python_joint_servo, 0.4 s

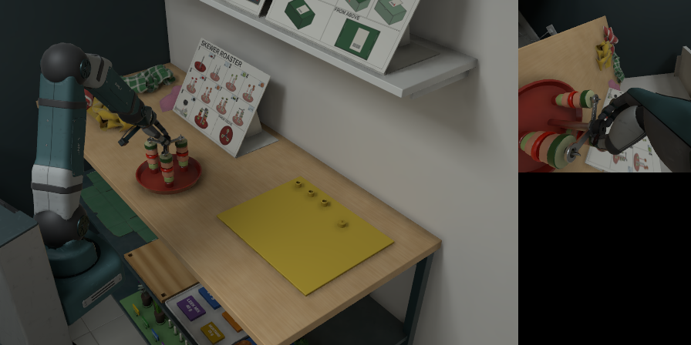R joints -23 18 121 -8 -48, 575 206 151, 49 -28 -83, 50 87 0, 26, tips 15 27 124, 22 68 125, 4 67 125. Torso joints 659. Base. Camera -461 -941 1081, 66 49 -57, 60 -80 0
arm.servo_j([-0.408, 0.312, 2.112, -0.135, -0.846])
arm.gripper.move(0.026)
arm.move_thumb(0.015, 0.027, 0.124)
arm.move_index(0.022, 0.068, 0.125)
arm.move_middle(0.004, 0.067, 0.125)
torso.move(0.659)
base.move(0.000, 0.000, 0.000)

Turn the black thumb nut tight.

arm.servo_j([-0.379, 0.344, 1.971, 0.135, -0.399])
arm.gripper.move(0.009)
arm.move_thumb(0.018, 0.052, 0.115)
arm.move_index(0.020, 0.051, 0.120)
arm.move_middle(0.004, 0.057, 0.122)
